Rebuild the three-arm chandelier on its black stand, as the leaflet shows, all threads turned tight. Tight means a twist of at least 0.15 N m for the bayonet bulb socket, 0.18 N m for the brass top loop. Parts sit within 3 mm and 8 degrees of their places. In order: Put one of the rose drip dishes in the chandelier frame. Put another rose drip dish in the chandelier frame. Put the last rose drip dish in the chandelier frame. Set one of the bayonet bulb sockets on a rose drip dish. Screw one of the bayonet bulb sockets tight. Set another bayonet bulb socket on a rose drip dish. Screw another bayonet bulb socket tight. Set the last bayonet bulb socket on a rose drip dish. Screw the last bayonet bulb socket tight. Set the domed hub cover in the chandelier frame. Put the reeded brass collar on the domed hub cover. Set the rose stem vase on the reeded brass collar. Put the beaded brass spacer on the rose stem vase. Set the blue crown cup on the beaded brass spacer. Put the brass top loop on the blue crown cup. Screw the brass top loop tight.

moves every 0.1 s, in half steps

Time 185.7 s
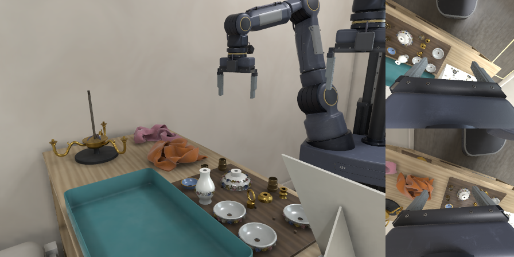C517 R537544488500600500583500445110e603470528 L593527405500600500583500444110e669475425

R502498501 L504498501
R504494501 L504494501
R504484501e500484500 L502484501e500486500
R504468501e500468500 L502470501e500468500
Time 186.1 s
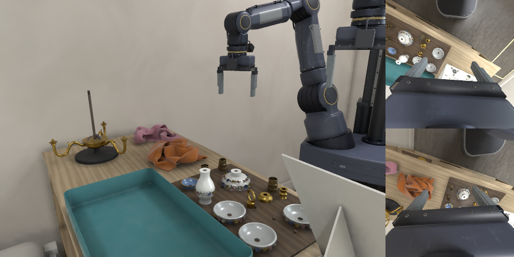C517 R537541488500600500583500445110e603469528 L593524405500600500583500444110e669474425

R502454501e500458500 L502456501e500458500
R502448501e500460500 L504448501e498460499
R502448499e500460500 L504446501e498460499
R504454499e500460500 L504454501e500460500
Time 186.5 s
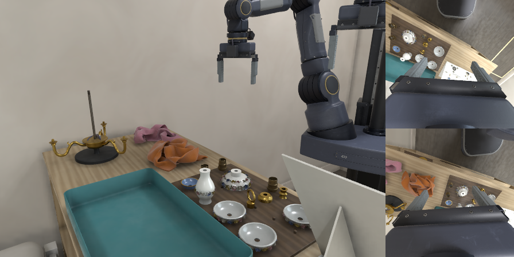C517 R537531488500600500583500445110e603460528 L593513405500600500583500444110e669465425

R504458501e500458500 L502460501e500458500
R502460501e500458500 L502462501e500458500
R502458501e498458499 L504458499e500458500
R502456501e500458500 L504456499e500458500
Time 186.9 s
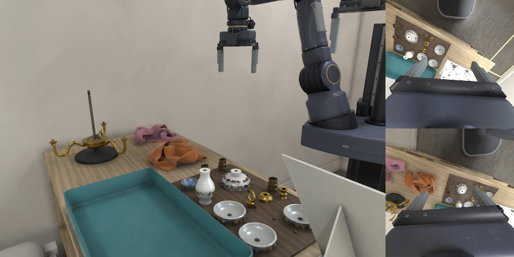C517 R537522488500600500583500445110e603450528 L593505405500600500583500444110e669456425

R504458501e500460500 L504460501e500460500
R504458501e500460500 L504460501e500460500
R504466501e498460499 L504464501e500460500
R502478501e498464499 L502476501e502464499
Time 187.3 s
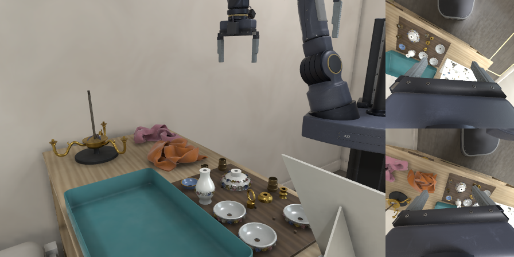C517 R537514488500600500583500445110e603442528 L593497405500600500583500444110e669447425

hold
hold
hold
R504494501
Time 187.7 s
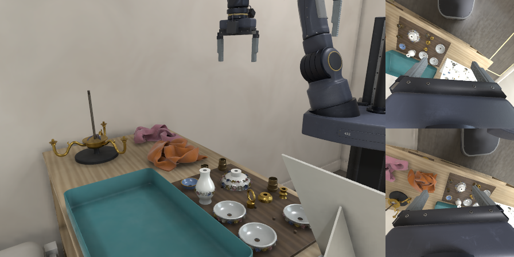C517 R537514488500600500583500445110e603440528 L593497405500600500583500444110e669445425

hold
R507498506500504500500 L508500494
R517502522500512500500 L519504478500496500500
R528506541499522502500 L533510458500490500500
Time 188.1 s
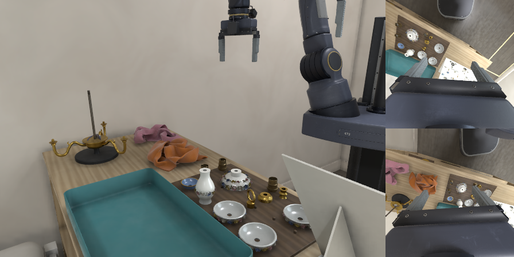C517 R539514491500600500580500440110e605439529 L595498402501600500584500446110e670445424

R537508559499532502500 L551516433499486502500
R541508566500536500500 L559522419499484502500
R544510571500540500500 L566524409500482500500
R544510569500540500500 L567524411500482500500
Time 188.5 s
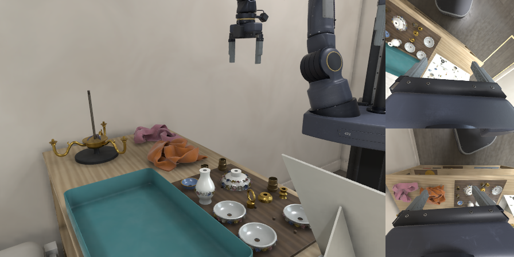C517 R547517506500600500560500420110e617440532 L608503384500600500590500457110e677444420

R545510574500540500500 L573526413500480500500
R544510571501538498500 L580524419500480500500
R543510573501540498500 L587524421500480500500
R542510571502540501500 L590520428498480499500
